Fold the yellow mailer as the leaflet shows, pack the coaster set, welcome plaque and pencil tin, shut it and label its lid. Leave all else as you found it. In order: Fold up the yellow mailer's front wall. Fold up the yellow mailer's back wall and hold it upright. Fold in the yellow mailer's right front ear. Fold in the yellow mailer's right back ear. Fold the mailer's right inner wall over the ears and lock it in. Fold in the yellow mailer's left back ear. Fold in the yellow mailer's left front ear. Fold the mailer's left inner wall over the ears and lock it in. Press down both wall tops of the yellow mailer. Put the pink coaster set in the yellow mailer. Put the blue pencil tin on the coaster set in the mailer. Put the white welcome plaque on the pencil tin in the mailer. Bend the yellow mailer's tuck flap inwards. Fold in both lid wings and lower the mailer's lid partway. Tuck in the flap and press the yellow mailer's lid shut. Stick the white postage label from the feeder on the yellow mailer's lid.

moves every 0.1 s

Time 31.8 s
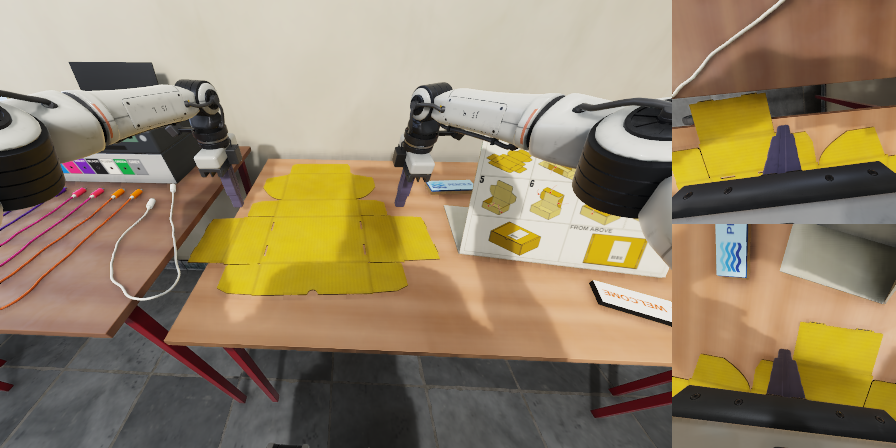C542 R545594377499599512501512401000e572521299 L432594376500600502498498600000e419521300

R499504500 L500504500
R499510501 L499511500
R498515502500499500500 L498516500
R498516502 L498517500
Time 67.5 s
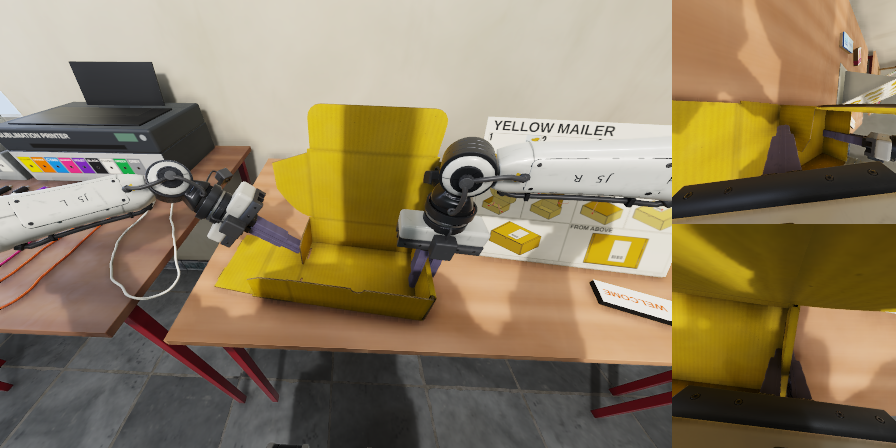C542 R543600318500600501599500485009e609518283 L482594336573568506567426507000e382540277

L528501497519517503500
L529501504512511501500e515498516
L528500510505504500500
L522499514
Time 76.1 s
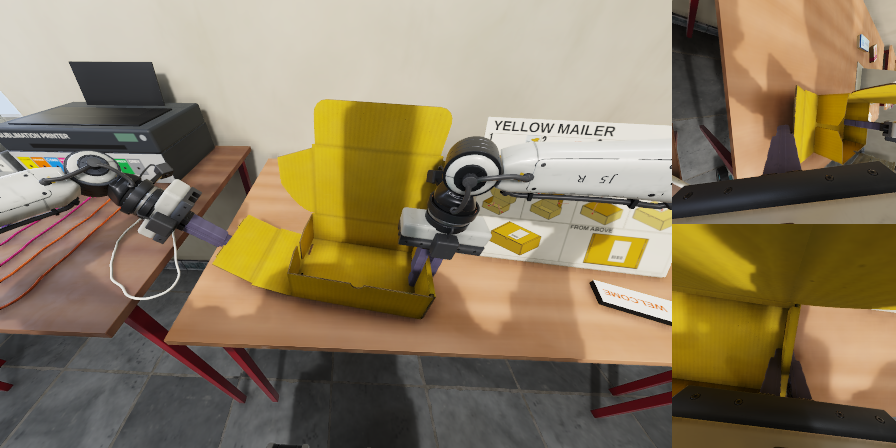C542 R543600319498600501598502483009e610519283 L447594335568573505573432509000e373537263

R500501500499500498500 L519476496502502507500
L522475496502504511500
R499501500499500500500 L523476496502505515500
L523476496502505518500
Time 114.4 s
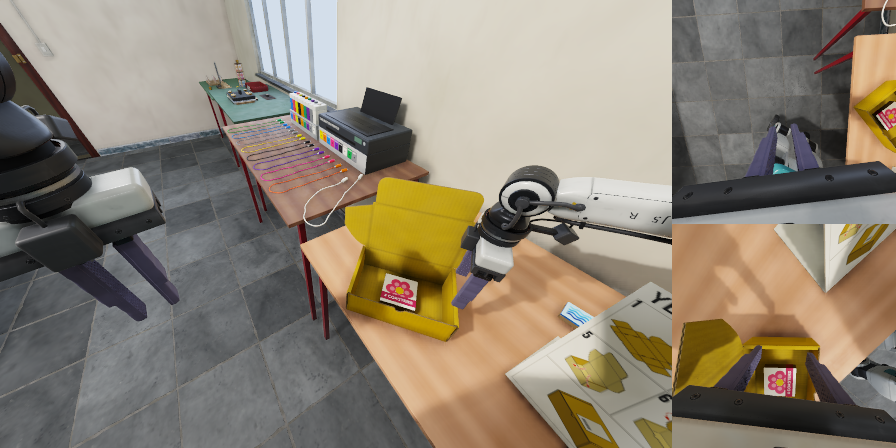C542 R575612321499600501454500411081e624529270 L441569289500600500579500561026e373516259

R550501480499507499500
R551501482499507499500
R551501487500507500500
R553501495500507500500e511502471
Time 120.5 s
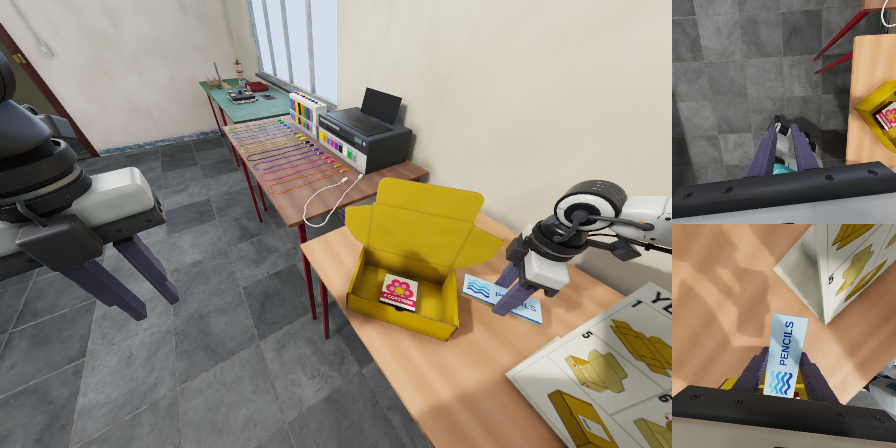C542 R592615317500600501452501412054e632530257 L441569289500600500579500561026e373516259

R446500498499493500500
R447500507500494500500
R449500517500495501500
R452500526500496501500
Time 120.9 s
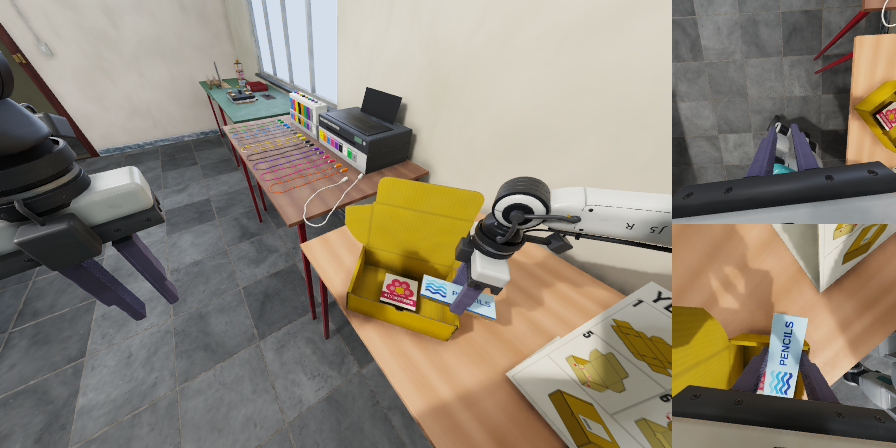C542 R566614319501600500462500407054e622528273 L441569289500600500579500561026e373516259

R455500531500496501500
R458500532501497501500e463498533
R467499526501498501500
R478499518501498500500
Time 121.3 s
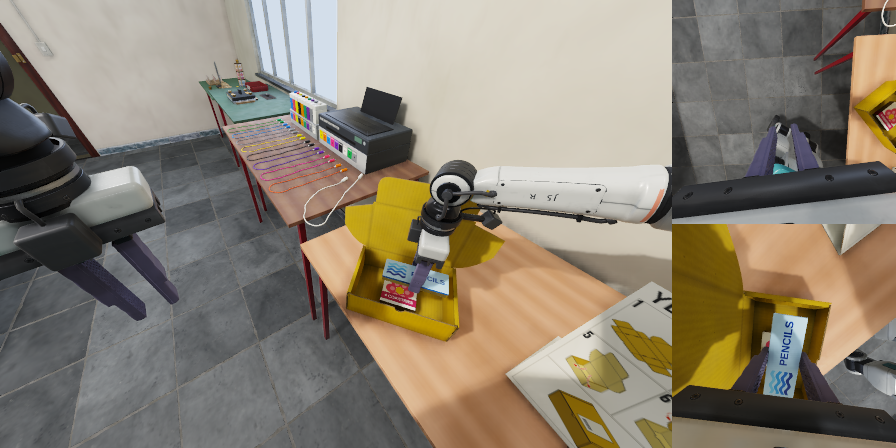C542 R548615331500600499467499406054e605528287 L441569289500600500579500561026e374516259

R489500509
hold
hold
hold
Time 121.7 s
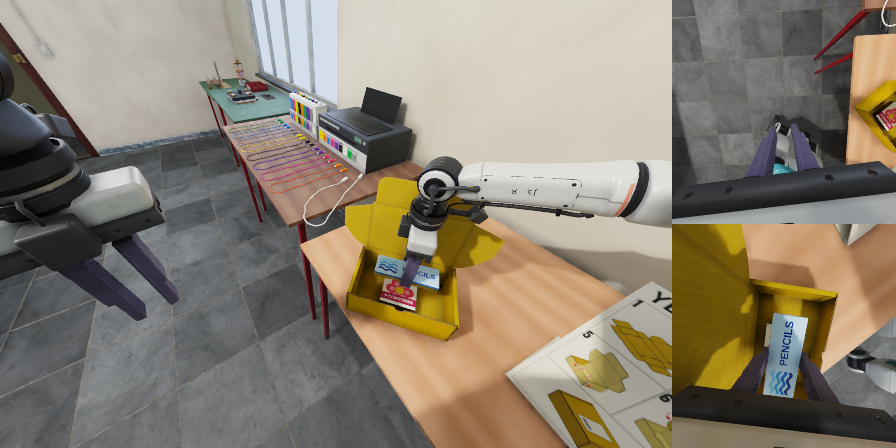C542 R545615334500600500468500405054e602528289 L441569289500600500579500561026e373516259

R501507500
R500516501
R500525502
R501530502
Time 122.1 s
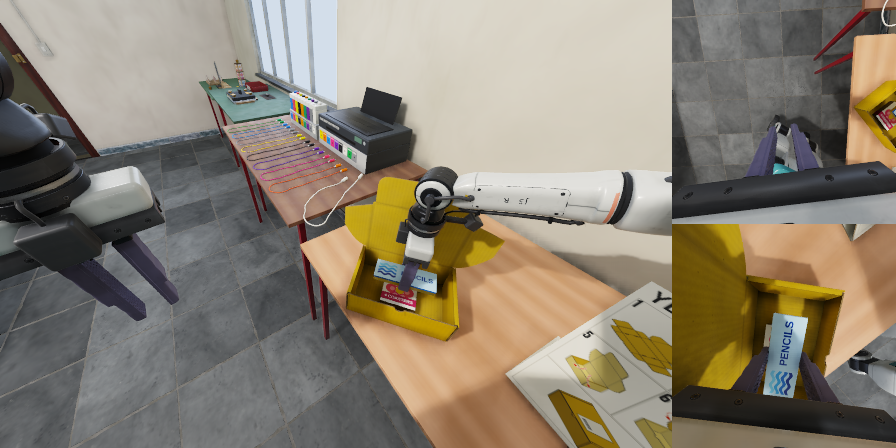C542 R545619334500600500468500405054e602532290 L441569289500600500579500561026e373516259

R501530501
R500525501
R500518500
R500513500
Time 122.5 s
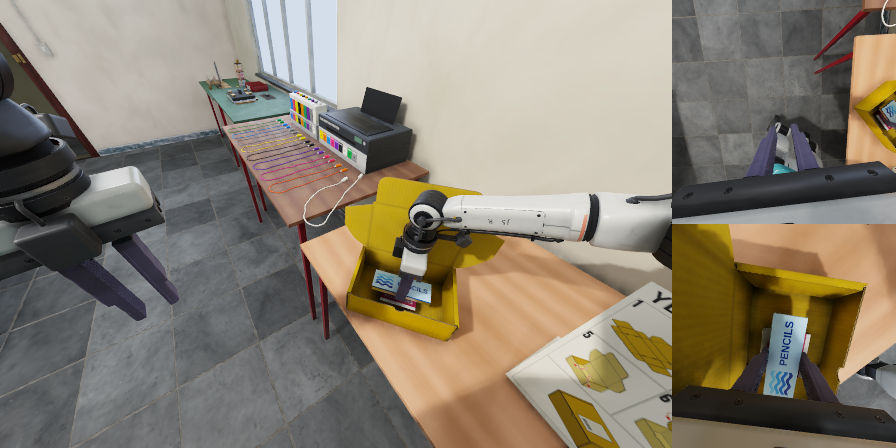C542 R545632334500600500468500405054e600538291 L441569289500600500579500561026e373516259

R500507500
R500502500
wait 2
R500501500500500500514
hold
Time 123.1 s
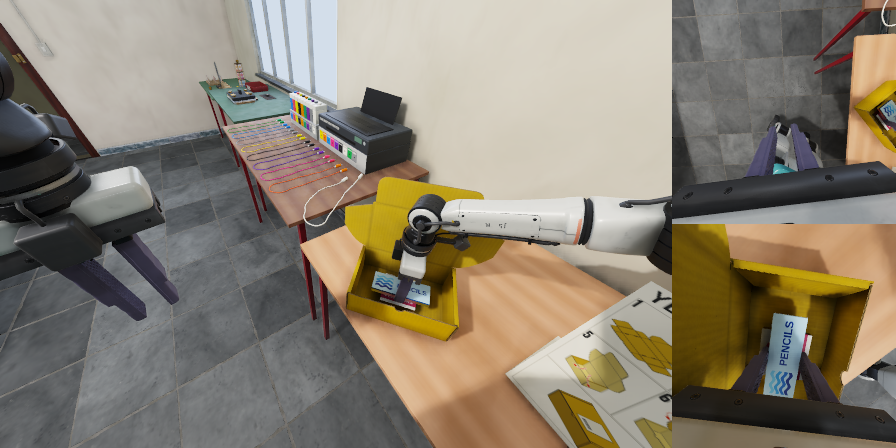C542 R545634334500600500468500405054e600539291 L441569289500600500579500561026e373516259

hold
hold
hold
hold
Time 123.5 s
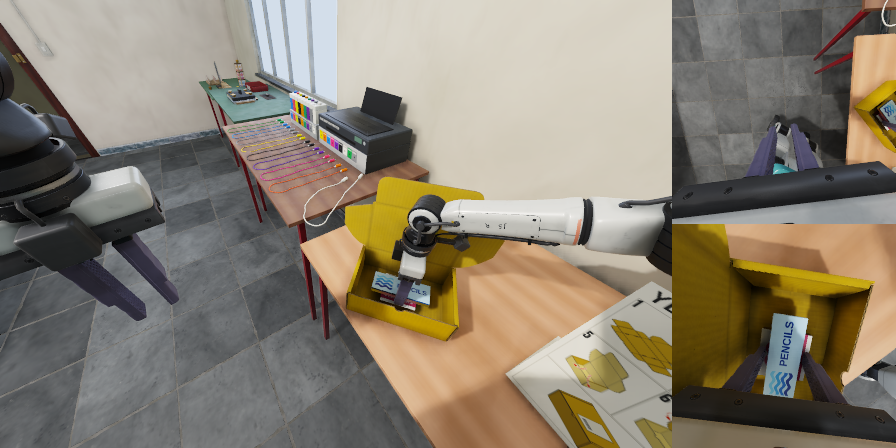C542 R545634334500600500468500405068e600539291 L441569289500600500579500561026e373516259

R500494499
R500484499
R500471499
R499459499
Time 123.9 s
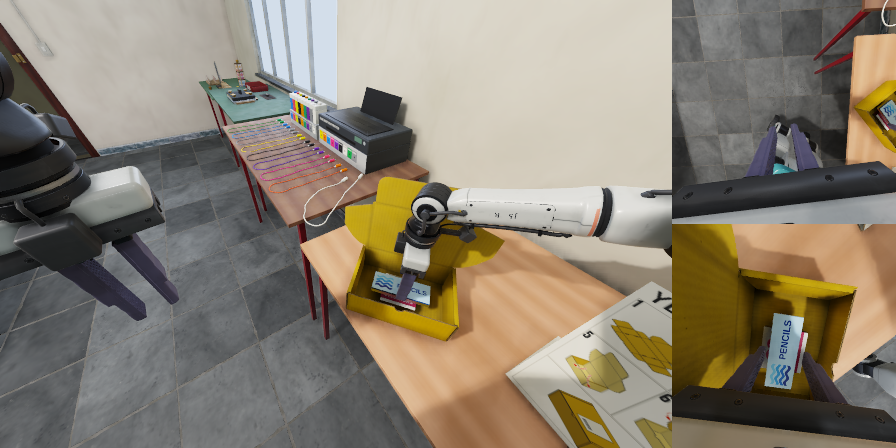C542 R545627334500600500468500405068e601535291 L441569289500600500579500561026e373516259

R503457492500501500512e509475493
R511464480500502500500
R520477469500503500500
R525490461499505500500
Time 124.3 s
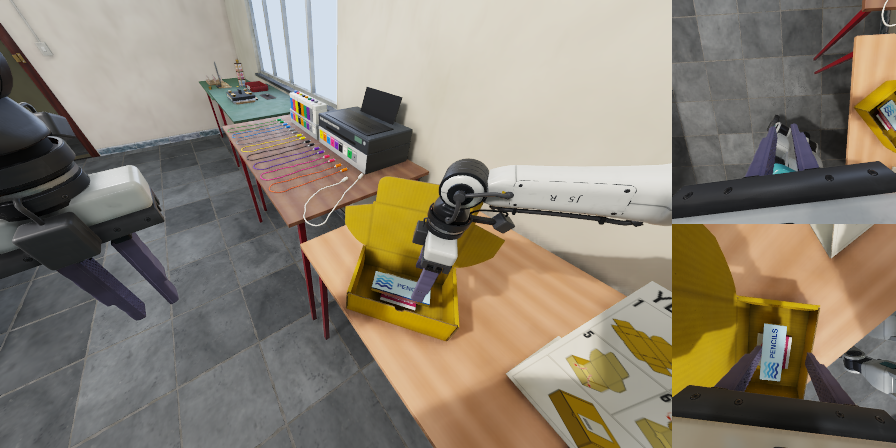C542 R551611324500600501464501407080e610526284 L441569289500600500579500561026e373516259

R528497457499506500500
R529499456499506500500
R529499457499505500500
R528499457499505500500
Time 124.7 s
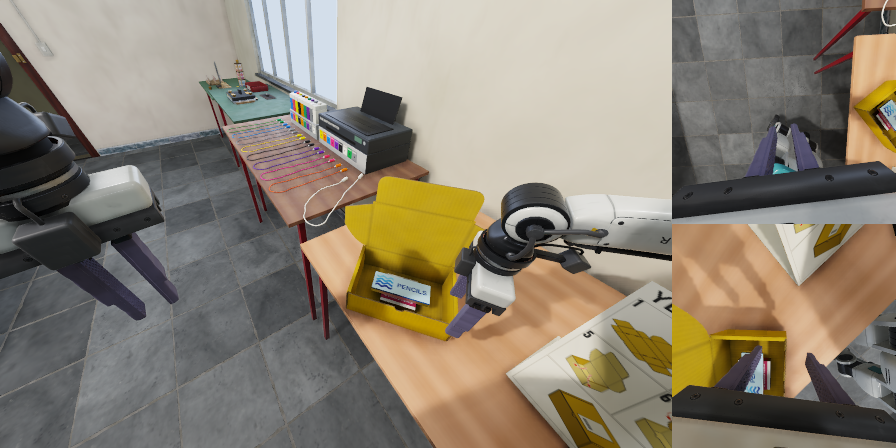C542 R564610304499600501456500410080e625527268 L441569289500600500579500561026e373516259

R524499463499505499500
R517500472499504499500e515501472
R511500484
R505500494
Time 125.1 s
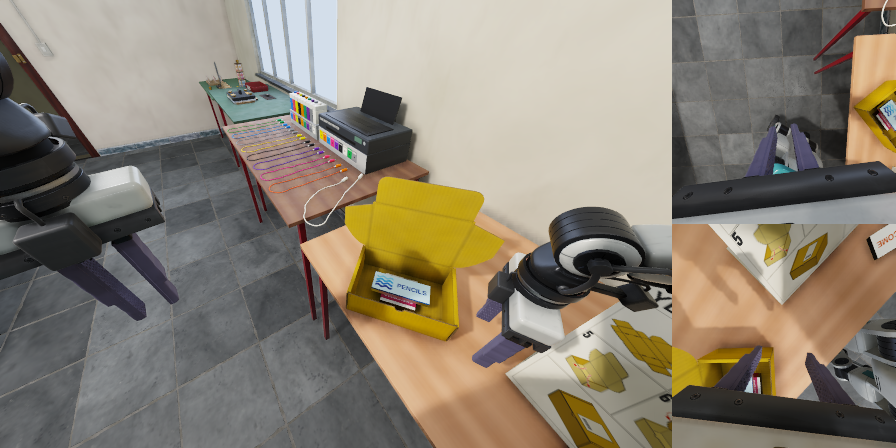C542 R571610294500600501452501412080e633528254 L441569289500600500579500561026e373516259

hold
hold
R499500500
B500500496
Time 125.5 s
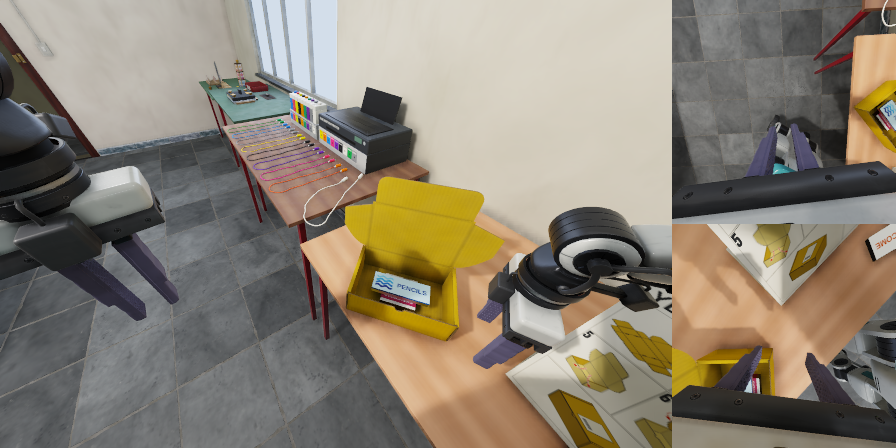C542 R571610294500600500452500412080e633528254 L441569289500600500579500561026e373516259

R500500500 B500500484
B501500466
B501500451
R501500500 L501500501 B501500442
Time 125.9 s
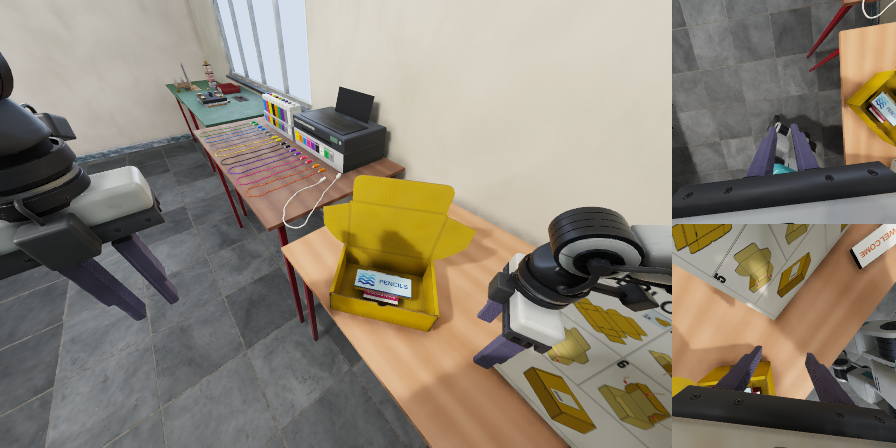C542 R571610294500600500452500412080e632528257 L441569289500600500579500561026e372516256

R501500499 B501500437
L501500500 B501500438
B501500446
B500500458
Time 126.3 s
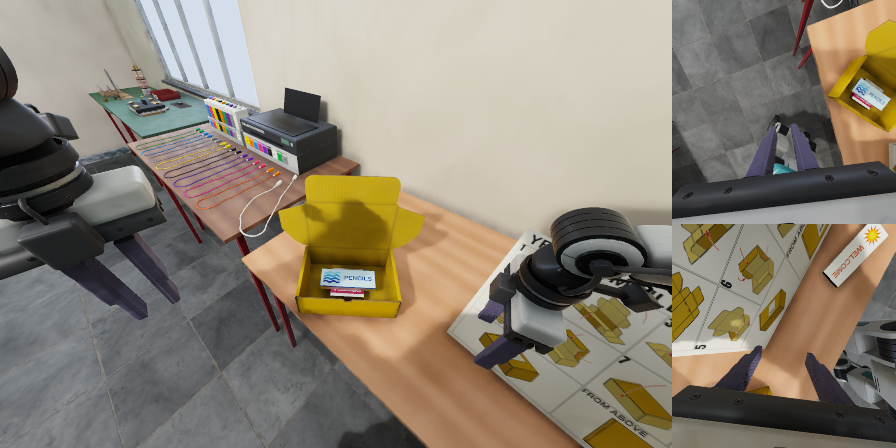C542 R571610294500600500452500412080e633528254 L441569289500600500579500561026e374516260

B500500473
R499500500 L498500499
R499500501
hold
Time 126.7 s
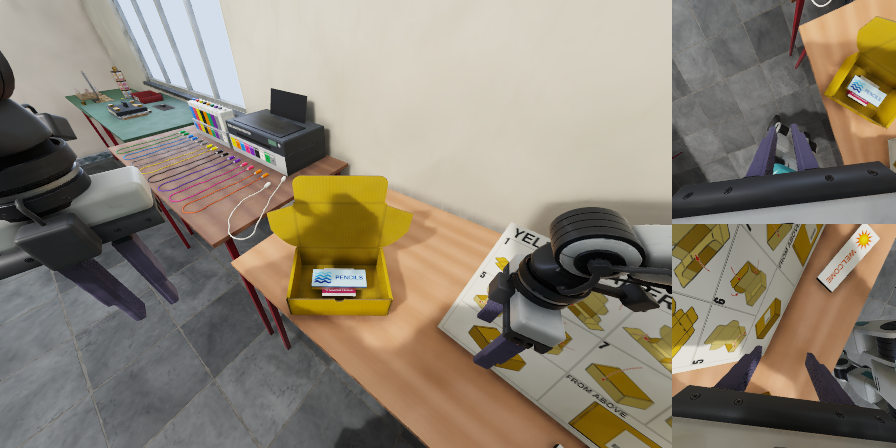C542 R571610294500600500452500412080e633528254 L441569289500600500579500561026e373516259

hold
hold
R506501490498503499500
R512502479496507497500
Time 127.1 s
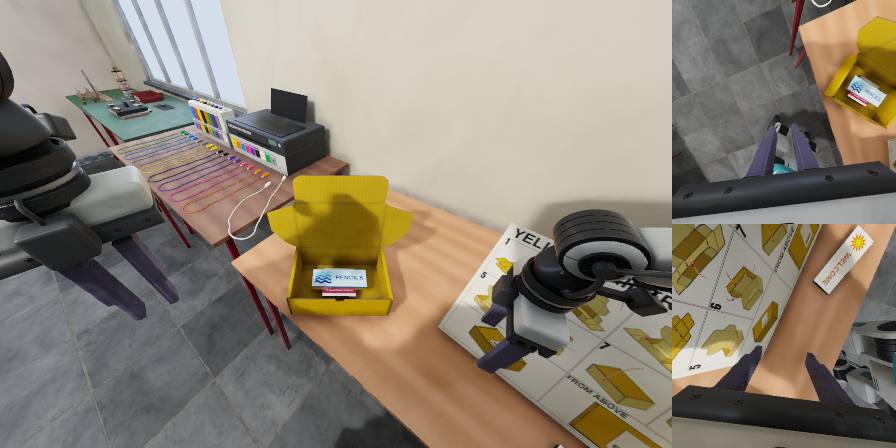C542 R573610291501600498449499414080e633529253 L441569289500600500579500561026e374516259

R520503468494510495500
R526504459492513493500
R528505454491514493500
R528506453491515493500
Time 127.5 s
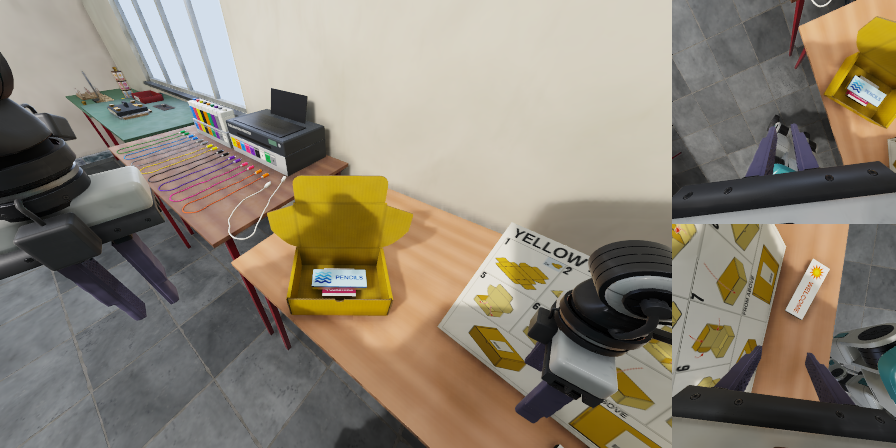C542 R582612275508599487435496424080e637532241 L441569289500600500579500561026e373516259

R528509454489515492500
R527513455488515492500
R526520457490515491500
R524524461493513490500
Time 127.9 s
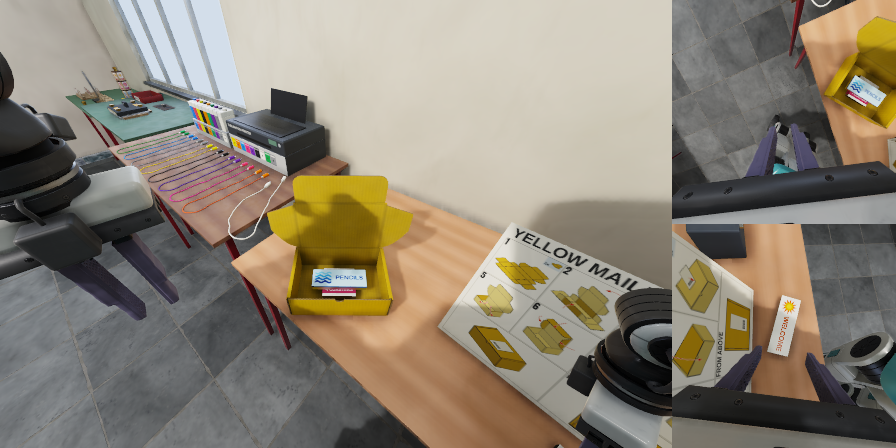C542 R595618255515594469418494443080e639537228 L441569289500600500579500561026e373516259

R518521469495510492500
R512515479497507494500
R507508490
hold
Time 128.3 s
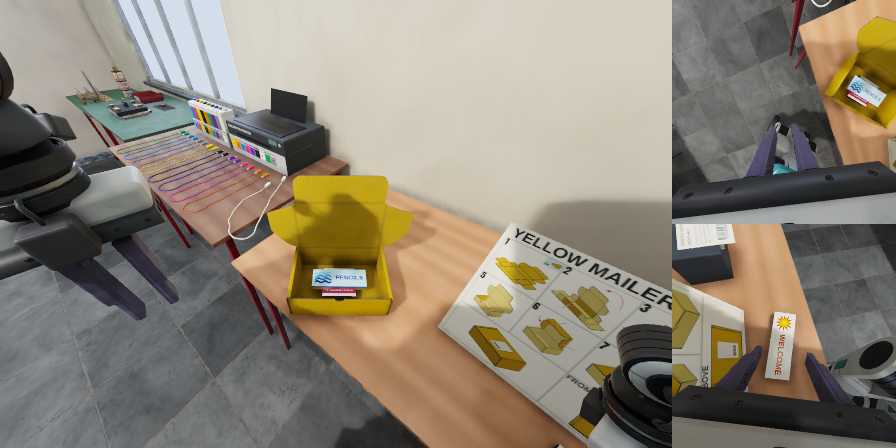C542 R601625245520591462412499452080e639538223 L441569289500600500579500561026e373516259

hold
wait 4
R499500501
hold
hold
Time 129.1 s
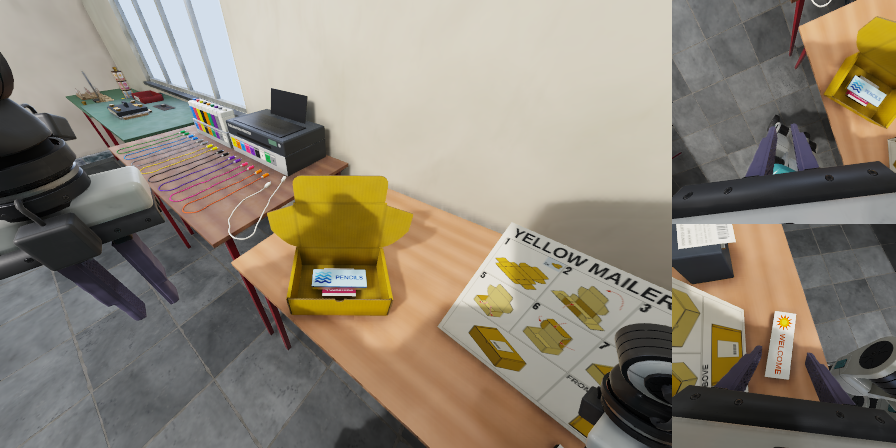C542 R601625246520591463412499452080e639538223 L441569289500600500579500561026e373516259

hold
R505507498
R510515495
R510523491500499499500
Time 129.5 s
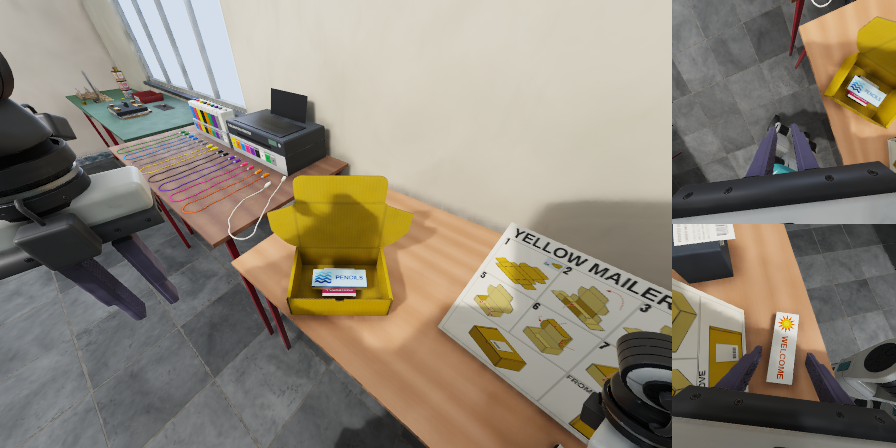C542 R603630244520591463412500452080e639538222 L441569289500600500579500561026e373516259

R508527488
R506523490501500500500
R504517494
R502509496
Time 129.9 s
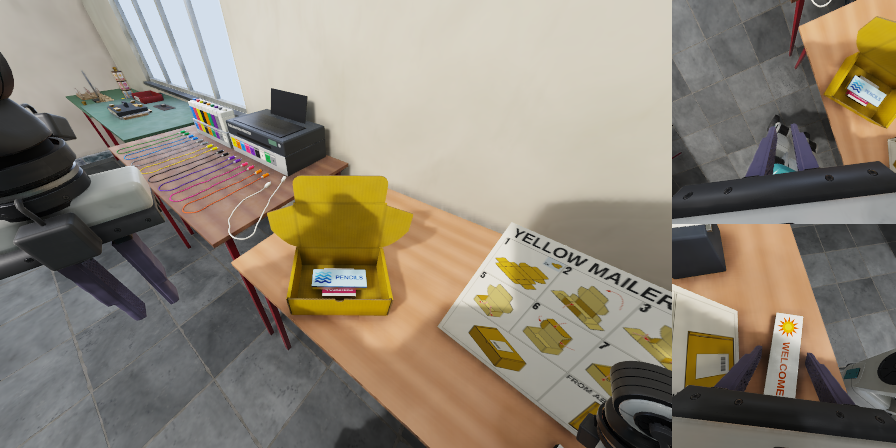C542 R606639240521591463413500451080e639539222 L441569289500600500579500561026e373516259

hold
hold
R499500500500500500460
R500500500500500500460
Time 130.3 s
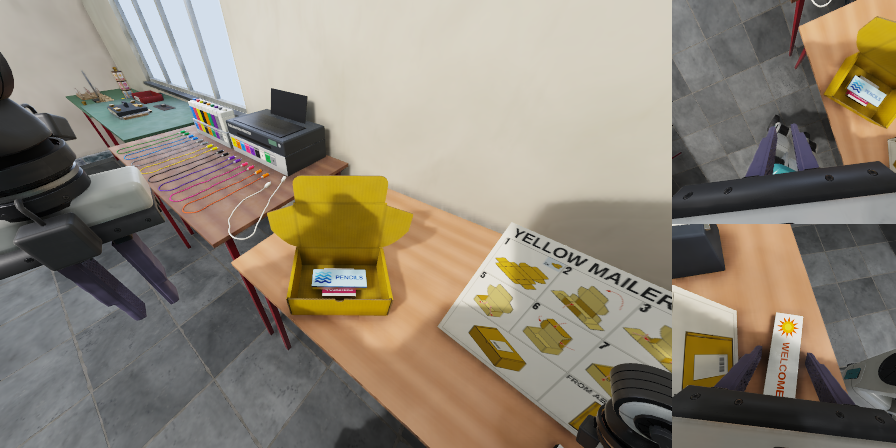C542 R606639240521591463413500451080e639539222 L441569289500600500579500561026e373516259

R500500500500500500460
hold
R500500500500500500460
R500500500500500500490
R500500500500500500490
R500500500500500500490
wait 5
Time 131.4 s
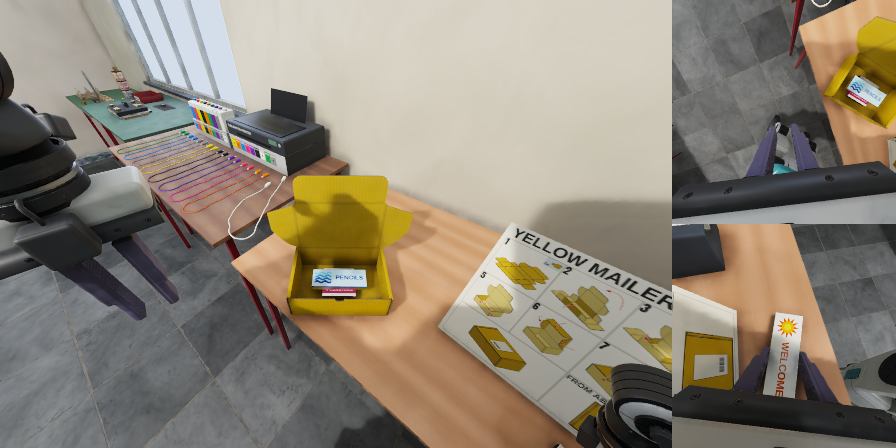C542 R606639240521591463413500451053e639539222 L441569289500600500579500561026e373516259

R500491500
R499480501500501500500
R492473508501506500500
R483472517503511500500
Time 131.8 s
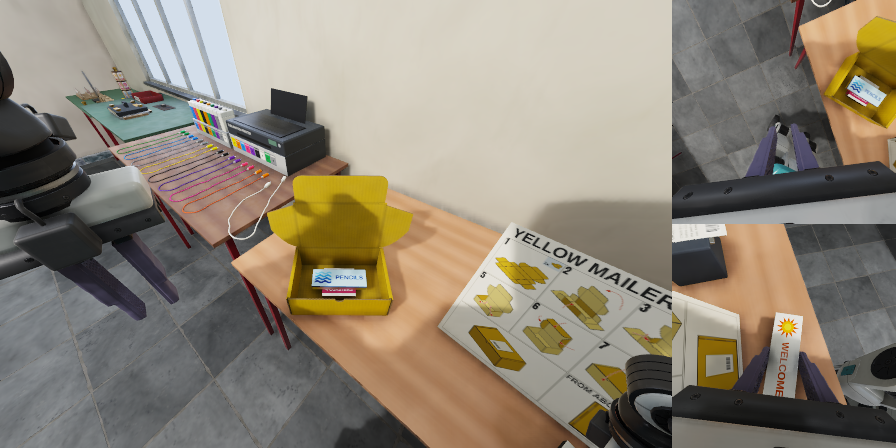C542 R604632242519591464411501455053e639538218 L441569289500600500579500561026e373516260

R473478527505518499500
R466485534507523499500
R463488537507525500500
R462489538507526500500
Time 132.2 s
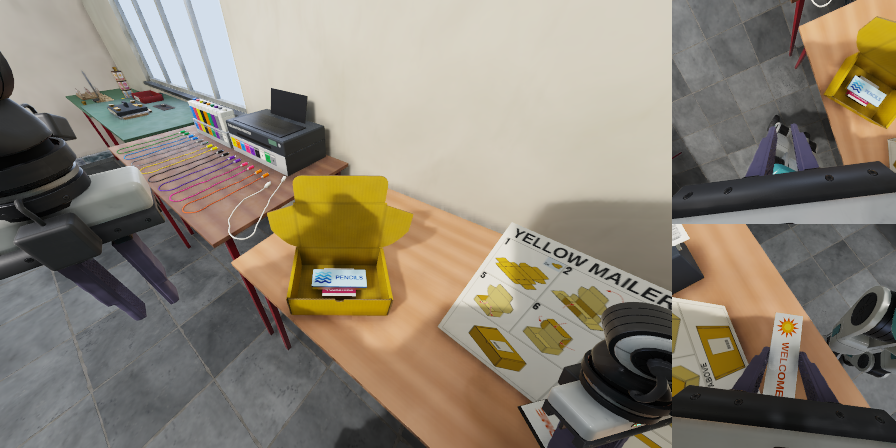C542 R592624253511594467402504481053e639538231 L441569289500600500579500561026e373516259

R462489537507527500500
R462488537506527501500
R463488538505526502500
R463489538504526503500
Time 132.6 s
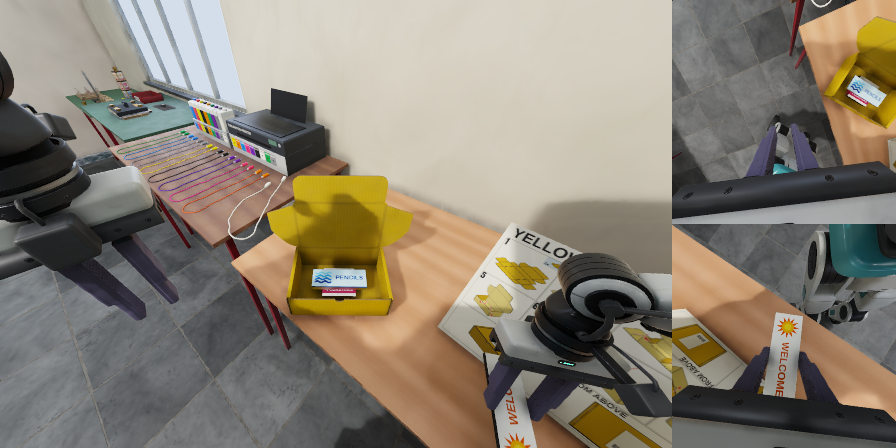C542 R573619272496597475404503527053e636536248 L441569289500600500579500561026e373516259

R462489537503527503500
R462489537502526503500
R463491538502525503500
R463494538501523503500
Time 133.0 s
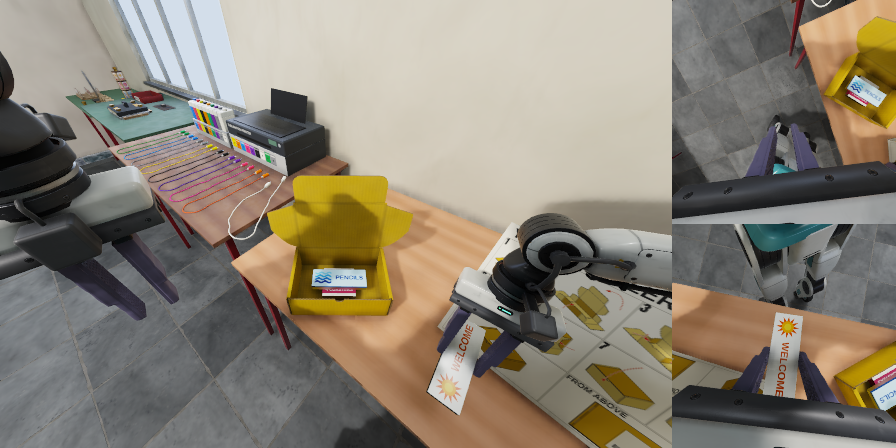C542 R556614289484597482422499563053e630534262 L441569289500600500579500561026e373516259

R462496538500521503500
R462498538499520504500
R462499538498519504500
R462500538498518505500
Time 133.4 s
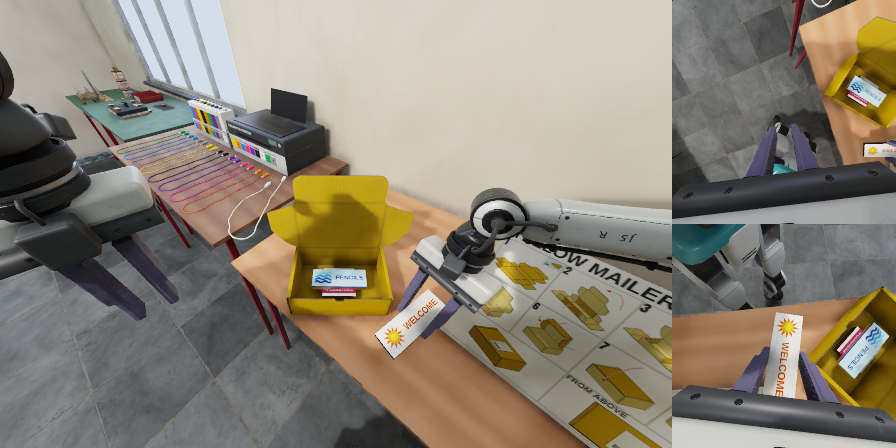C542 R541613304475596486442497582053e619535276 L441569289500600500579500561026e373516259

R462500538499518504500
R462500538499518504500
R462500538499518504500
R463500538498518504500
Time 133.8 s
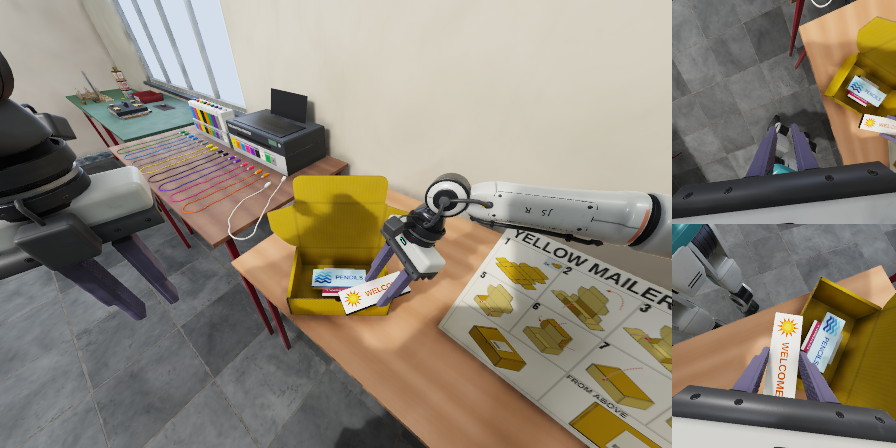C542 R521613322465593492471498596053e606538287 L441569289500600500579500561026e373516259

R463499538498518504500
R465500537499517504500
R472500529500514503500
R481500520500510502500
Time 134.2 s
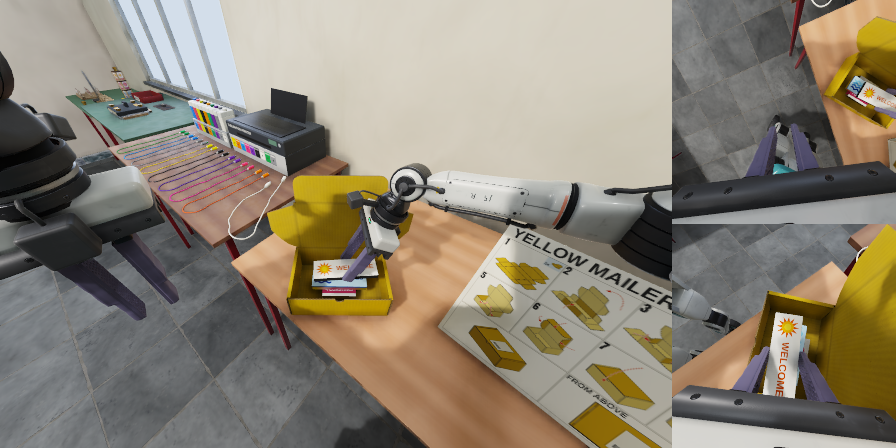C542 R507613336459591497493500600053e593540295 L441569289500600500579500561026e374516259

R491500511500505501500
hold
hold
hold
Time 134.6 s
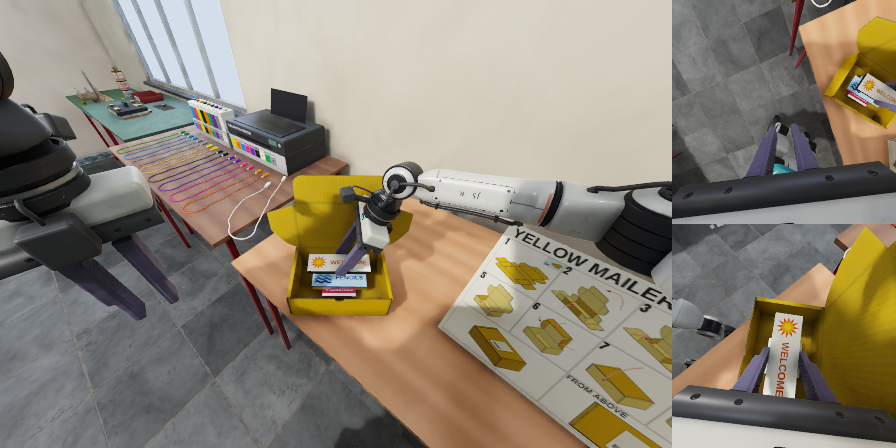C542 R503613340458591500500500600053e591540296 L441569289500600500579500561026e373516259

hold
hold
R501500499
hold
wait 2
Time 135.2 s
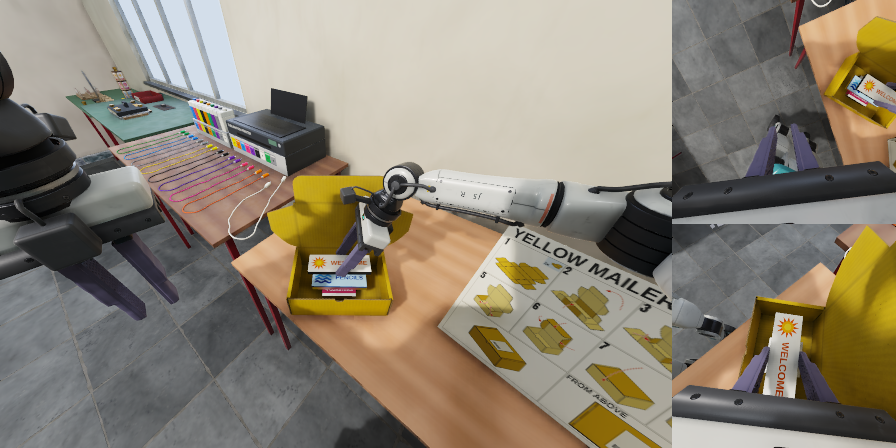C542 R503613340458591500500500600053e591540295 L441569289500600500579500561026e373516259

R501509501
R501519502
R500526502
R500527502e496511500
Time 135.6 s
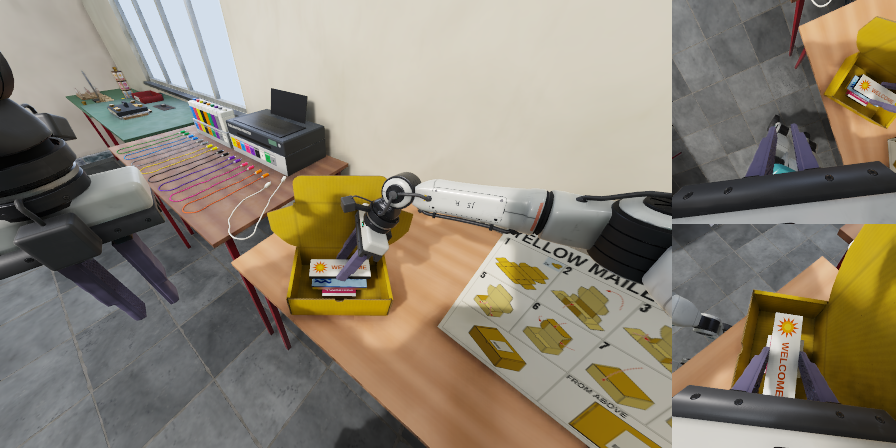C542 R504620341458591500500500600053e590544296 L441569289500600500579500561026e373516259

R500523501e498509499
R500516500e499507499
R500509500e498505500
Re499502500
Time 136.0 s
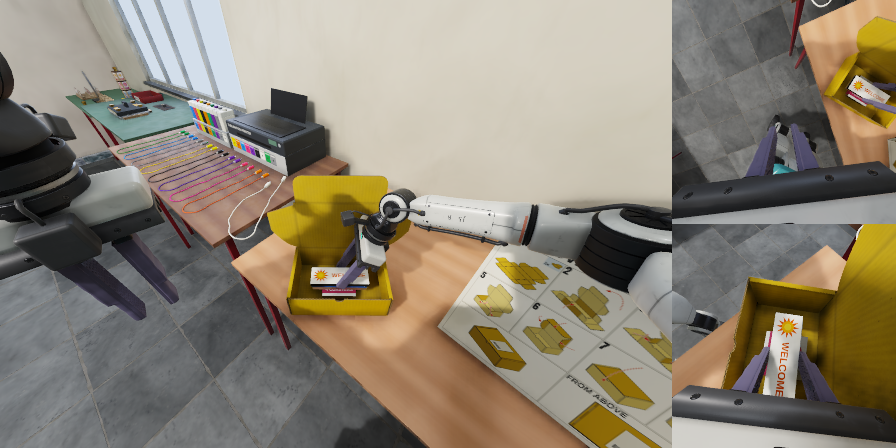C542 R504628341458591500500500600053e589547296 L441569289500600500579500561026e373516259

hold
hold
R500501500500500500514 L502507508500497499510
R500499500 L506515518499494498500
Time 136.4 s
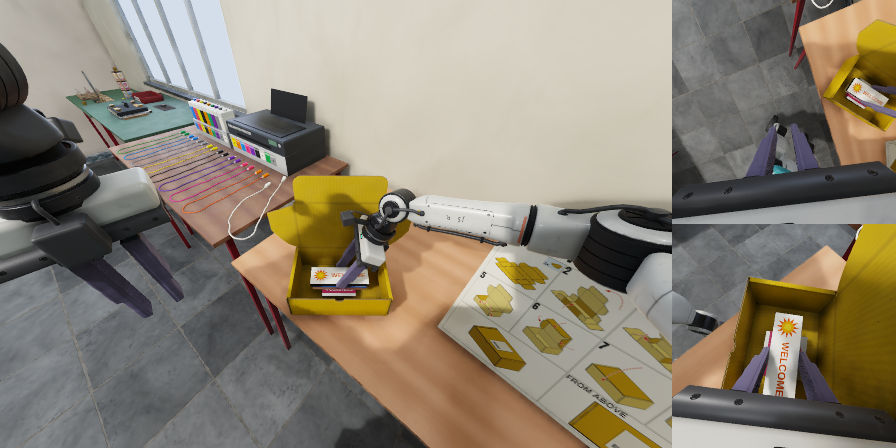C542 R504628341458591500500500600053e589548296 L442571291501600500577499564026e374516260

R500490499 L509523528499490497500
R501478499501500501490 L512529536499487497500
R503466498502498501490 L513532539499486496500
R507460497503494501469 L514533541500485496500e512507521
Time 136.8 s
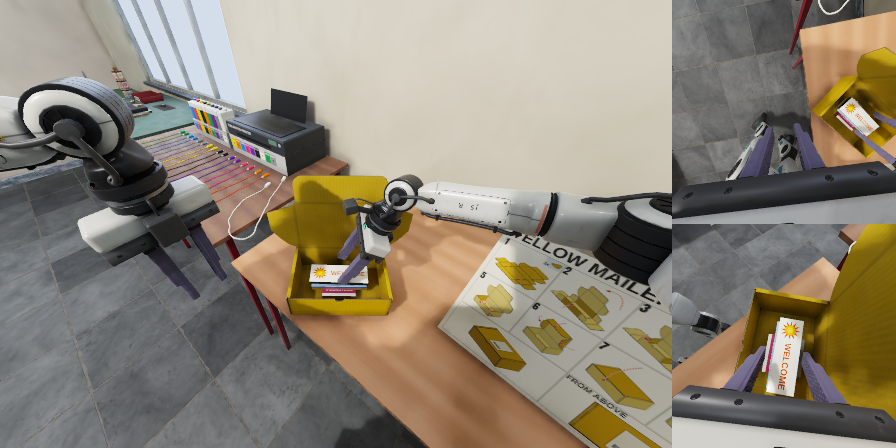C542 R505617340457590501497498600061e592543295 L447584307506600498563498577036e377519269

R515468497506487502500 L514533541500485496500e514505521
R526480497511478503500 L514533541500485496500
R537486496516469505500 L514533542500485495500
R534490496515472504500 L510525532500489496500
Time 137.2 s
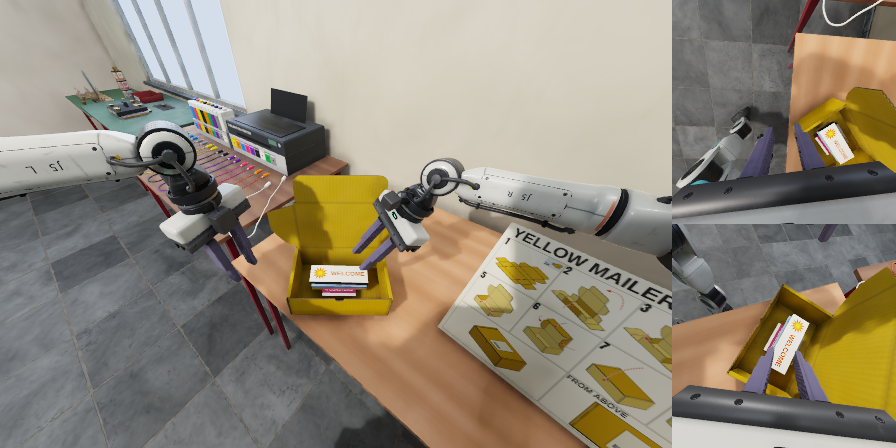C542 R517607339452588501463478590036e604540289 L452599325513599498544496590036e384523279

R516496498507486502500 L505511514
hold
hold
hold
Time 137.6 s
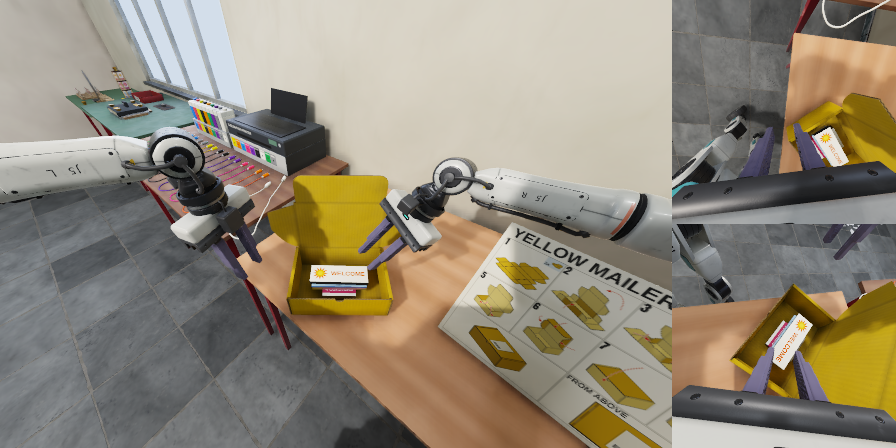C542 R519607339451587501457475587036e607541287 L453600327514599499543495590036e386524280

R509498499504494501500 L496499509499497499500
R518494498509486502500 L491498520498493498500
R530491497514478504500 L487497530498489497500
R539488497519471505500 L484495540497486497500
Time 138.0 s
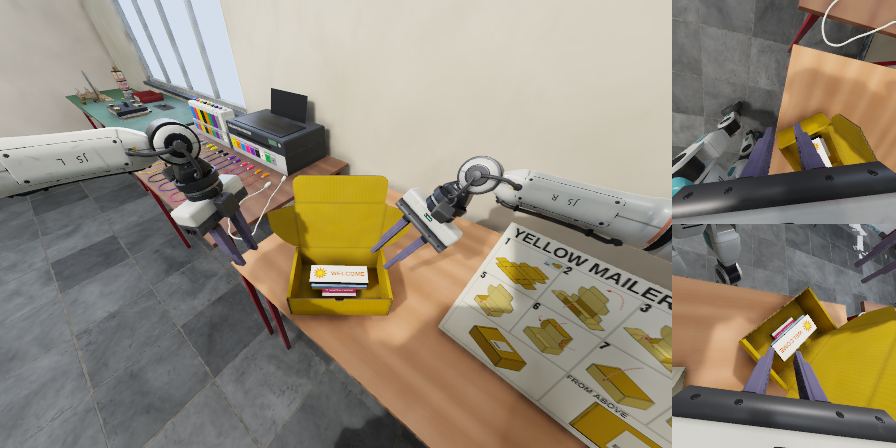C542 R530604338447584502438459567036e614542281 L448599337517598498530497595036e387525282

R541483498523466505500 L486492545496484496500
R539478499525463505500 L492490547497484496500
R532470503527462505500 L504490545497484496500
R524463506528463505500 L517491540497486497500
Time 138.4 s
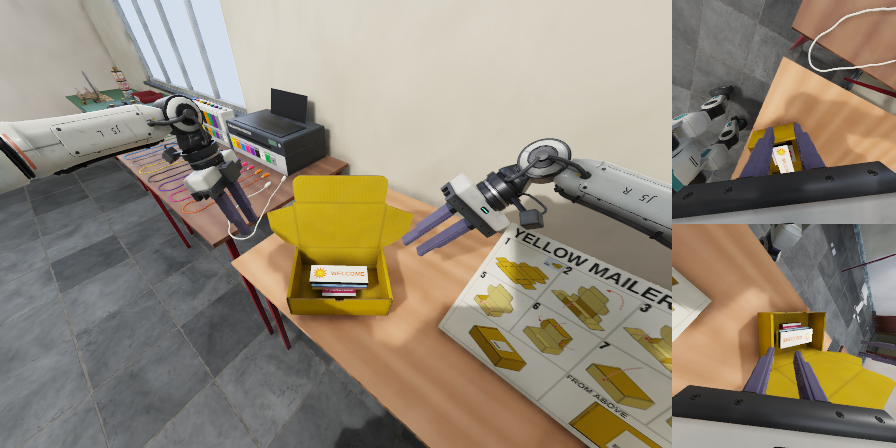C542 R545592338438579502422438505036e623543271 L447594357525597497506502600036e396527290

R515457510529464505500 L528500526498491498500
R509455515530465505500 L534509512500495499500e524502514
R504458523530465505500 L537512504501498498500e518503510
R502465530531466505500 L537511500501500497500e514505507
